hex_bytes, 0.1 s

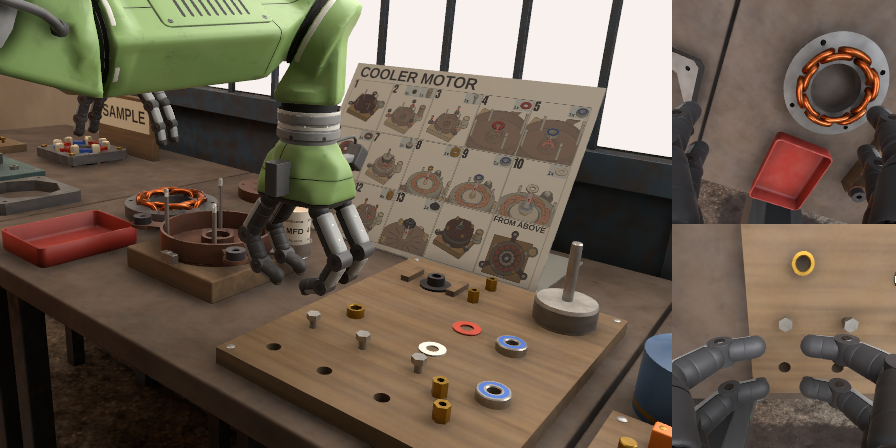R -19 253 594, 1 100 1, 81 0 -59, 24, tips 18 -20 131, 18 20 131, -18 20 131, -18 -20 131. L -329 182 1016, 0 100 0, 96 0 -27, 126, tips 18 74 147, 18 -74 147, -18 -74 147, -18 74 147. Base. Camera 307, 2 30 95, 100 -6 0

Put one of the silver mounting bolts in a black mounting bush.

7FD80280E7FB80280DCFD800800800800800800800800800800800800800800800800800800000800800800800800800800800800800800800800800800
